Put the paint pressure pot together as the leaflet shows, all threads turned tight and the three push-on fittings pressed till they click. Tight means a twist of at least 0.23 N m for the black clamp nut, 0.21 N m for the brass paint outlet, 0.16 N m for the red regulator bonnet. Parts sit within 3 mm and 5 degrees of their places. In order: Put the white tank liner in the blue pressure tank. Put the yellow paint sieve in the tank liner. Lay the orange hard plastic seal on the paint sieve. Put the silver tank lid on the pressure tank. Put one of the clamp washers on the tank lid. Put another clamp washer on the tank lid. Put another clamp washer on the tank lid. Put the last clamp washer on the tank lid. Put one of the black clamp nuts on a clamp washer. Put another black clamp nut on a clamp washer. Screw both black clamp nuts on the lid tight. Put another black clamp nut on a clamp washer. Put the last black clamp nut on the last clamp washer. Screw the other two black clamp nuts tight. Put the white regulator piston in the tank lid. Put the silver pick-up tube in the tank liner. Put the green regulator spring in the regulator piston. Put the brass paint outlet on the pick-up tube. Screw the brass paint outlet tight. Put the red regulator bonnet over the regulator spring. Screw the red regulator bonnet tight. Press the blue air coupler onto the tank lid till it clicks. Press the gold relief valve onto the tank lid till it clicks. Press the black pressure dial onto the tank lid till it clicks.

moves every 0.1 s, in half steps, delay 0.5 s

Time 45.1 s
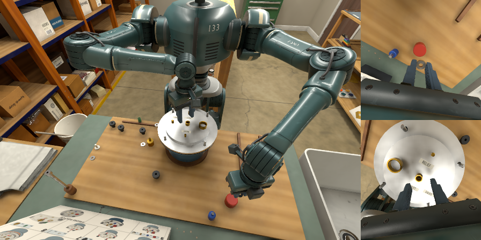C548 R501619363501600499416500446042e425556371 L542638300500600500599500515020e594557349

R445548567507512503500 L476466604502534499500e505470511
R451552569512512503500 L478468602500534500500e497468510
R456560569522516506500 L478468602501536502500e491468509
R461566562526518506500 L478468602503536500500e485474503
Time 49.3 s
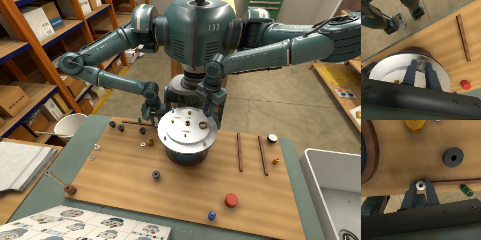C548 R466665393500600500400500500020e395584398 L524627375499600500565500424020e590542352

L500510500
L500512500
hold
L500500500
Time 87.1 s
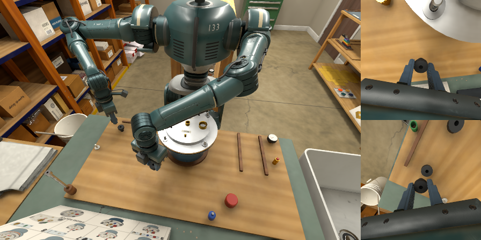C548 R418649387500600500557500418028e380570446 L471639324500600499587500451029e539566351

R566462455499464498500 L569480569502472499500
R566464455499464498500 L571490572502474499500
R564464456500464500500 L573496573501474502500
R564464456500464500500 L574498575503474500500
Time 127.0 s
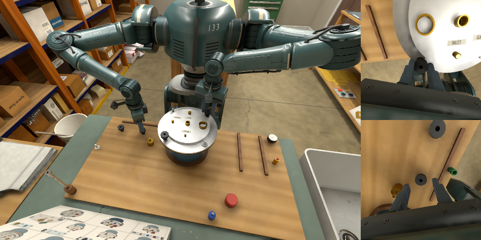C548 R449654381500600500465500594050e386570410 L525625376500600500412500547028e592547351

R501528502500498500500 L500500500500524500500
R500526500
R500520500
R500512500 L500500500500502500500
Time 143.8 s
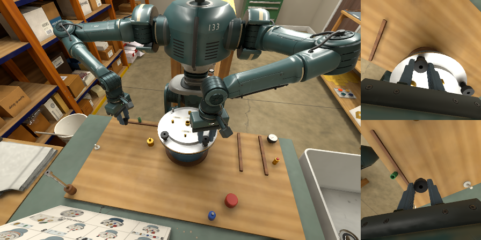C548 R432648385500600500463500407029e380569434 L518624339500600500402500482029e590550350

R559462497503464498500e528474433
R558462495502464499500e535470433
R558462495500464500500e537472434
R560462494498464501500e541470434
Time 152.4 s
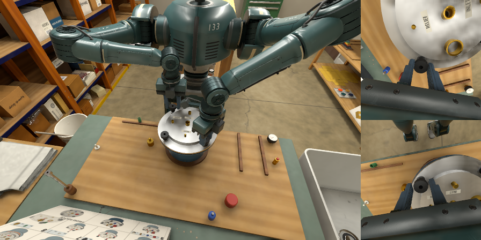C548 R488624382500600501600500500037e414555377 L518624339500600500575500566028e583533354

R500500500500406500488 L501500502500610500500
R500500500500482500500 L501500502500610500500
R501500502500560500500 L501500502500606500500
R500500500500572500500e500494500 L501500502500580500500e504508499
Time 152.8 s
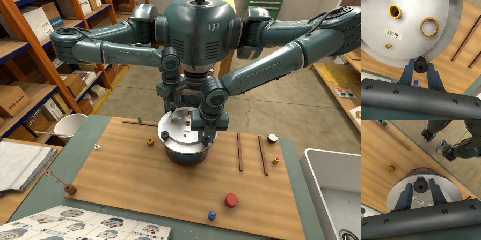C548 R488624382499600501574500567037e414556377 L518624339500600500600500499028e586538352

R500500500500550500500 L503500500500550500500
R500500500500540500495 L503500500500538500500
R500500500500536500500 L503500500500536500500
R500500500500536500500 L503500500500536500500
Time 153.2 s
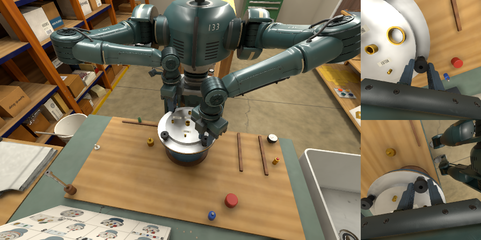C548 R488625382499600501537499593029e414556377 L518624339500600500559500419028e588542351

R500500500500540500500 L503500500500540500500
R500500500500566500500 L503500500500566500500
R500500500500594500500e503492500 L503500500500594500500e504510499
R500500500501608502500 L503502500500608500500
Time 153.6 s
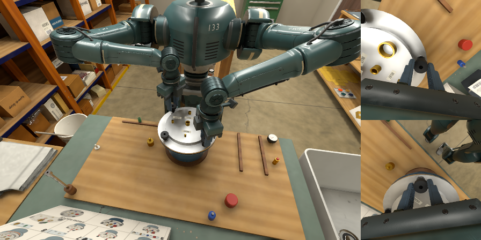C548 R488625382500600501570500571029e414556377 L518624339500600500522500403028e588544351

R500500500500610500500 L503502500500612500500
R500500500500610500500 L503502500500610500500
R500500500501610502500e503492500 L502502499500610500500e503508498
R500500500501610502500 L502502499500610500500
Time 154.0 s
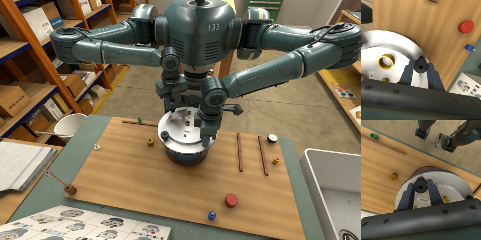C548 R488625382500600501594500535029e414556377 L518624339500600500479500402028e589546350

R500500500501612502500 L502502499500610500500
R500500500501610502500 L502502499500608500500
R500500500501608502500e503492500 L502502499500608500500e503506498
R500500500501610502500 L500502500500610500500
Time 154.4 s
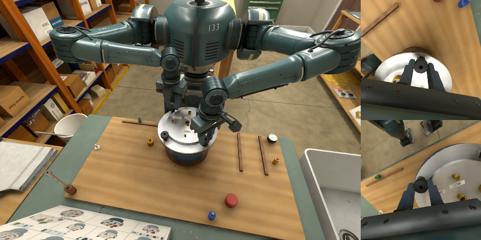C548 R488625382500600501589500454029e414555377 L518624339500600500413500450028e590549350

R500500500501610502500 L500502500500604500500
R500500500501610502500 L500502500500564500500
R500500500500604500500e503494500 L500502500500522500500
R500500500500580500500
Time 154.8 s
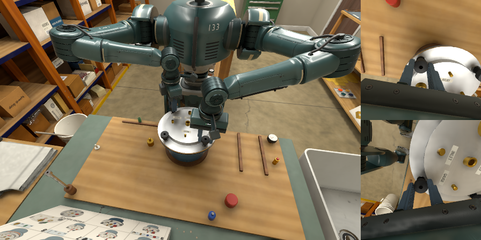C548 R488625382500600501526501403029e414554377 L518624339500600500405500530028e591551349

R500500500500552500500
R500500500500538500500
R500500500500536500500
R501500502500536500500
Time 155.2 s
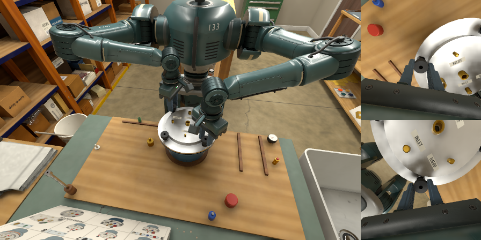C548 R488625382499600501446500416029e415553377 L518624339500600500438500579028e591553349

R501500502500542500500
R501500502502566499500e501492502
R501500502502594499500
R501500502500608500500
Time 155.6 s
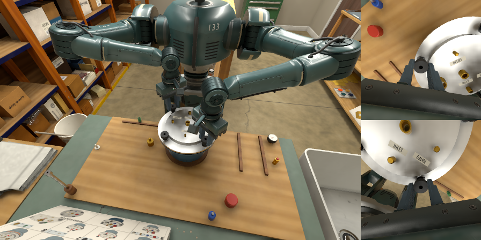C548 R488625382499600501417500444029e415552377 L518624339500600500439500579028e591553349

R501500502500608500500
R501500502502610499500e501492502
R501500502502602499500
R501500502501564502500
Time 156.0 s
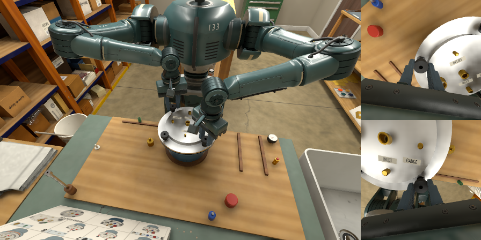C548 R488625382500600501403500475029e415552377 L518624339500600500439500579028e591553349

hold
hold
R501500502502500499500
hold
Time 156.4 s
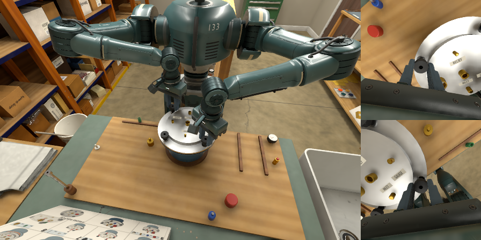C548 R488625382500600500422499562029e415551378 L518624339500600500439500579028e591553349

hold
R501500502500452500510
R501500502500406500508
R501500502502392499500e496504501
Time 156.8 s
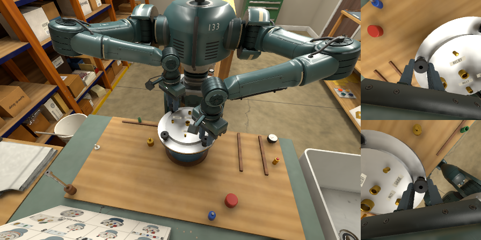C548 R488625382499600500435499576029e416550377 L518624339500600500439500579028e591553349

R499500498502390499500
R499500498500390500500
R500500500500390500500
R500500500500390500500e497500500
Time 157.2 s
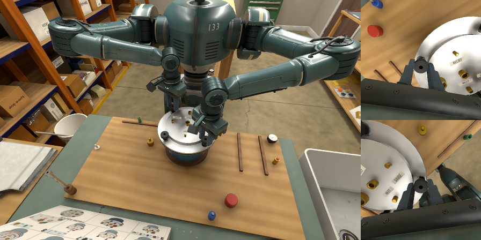C548 R488625382499600500425499566030e416550377 L518624339500600500439500579028e591553349

R499500498499392498500
R500500500499392498500
R500500500500390500500 L500502500500492500510
R500500500500390500500e500500500 L500502500500452500508
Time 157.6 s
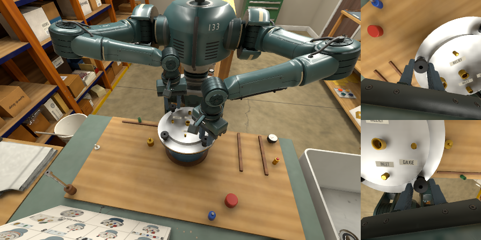C548 R488625383499600501402500479037e415552377 L518624339500600500439500579028e591553349

R502500499500390500500 L500500500500412500500
R500500500500390500500 L500498500500394500500e497486502
R500500500500390500500 L500500500500390500500
R500500500500390500500e497500500 L500500500500390500500
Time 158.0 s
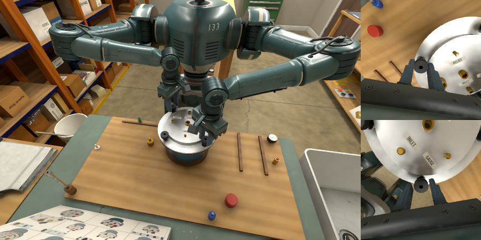C548 R488625383500600501450500413037e415553377 L518624339500600500438500579028e591553349

R500500500502390499500 L500498500500390500500
R500500500502390499500 L500500500500392500500e494486502
R500500500500392500500 L500500500500392500500
R500500500499390498500e503500500 L500500500500390500500
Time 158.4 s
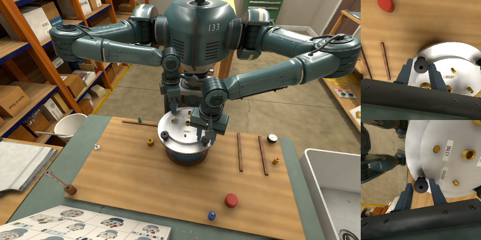C548 R488625383499600501531501405037e415554377 L518625339500600500403500525036e591552349

R500500500500390500500 L500500500500390500500
R499500498500390500500 L500500500500390500500
R500500500500390500500 L500500500500390500500e492482503
R500500500500390500500 L500500500500390500500
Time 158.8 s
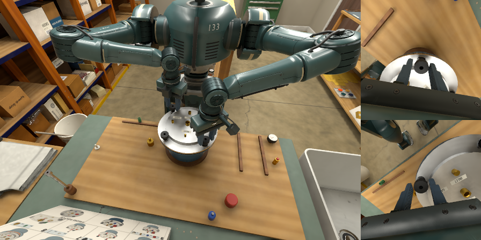C548 R488625383499600501591501460037e415554377 L518625339500600500416500445036e590549350

R500500500500390500500 L500500500500390500500
R500500500500392500500e500500500 L500500500500392500500
R500500500500406500488 L500500500500390500500
R500500500500484500500 L500500500500392500500e489478505
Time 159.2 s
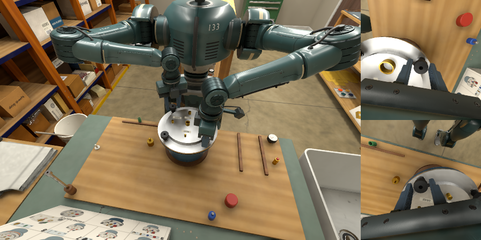C548 R488625382500600501591500541037e414555377 L518625339500600501485501401036e589547350

R500500500500564500500 L500500500500390500500
R500500500500602500500e498494501 L500498500500392500500
R500500500500610500500 L500500500500390500500
R500500500500610500495 L500500500502390499500
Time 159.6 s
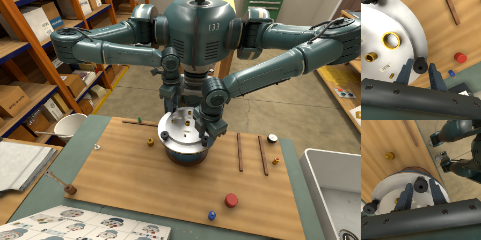C548 R488625382499600501533500594036e414556377 L518624339500600500563501422036e588543351

R500500500500610500500e500496500 L498500501502392499500e485476506
R500500500500608500500 L500500500499392498500
R500500500500610500500 L500500500499390498500
R500500500500610500500e503496500 L500500500500392500500
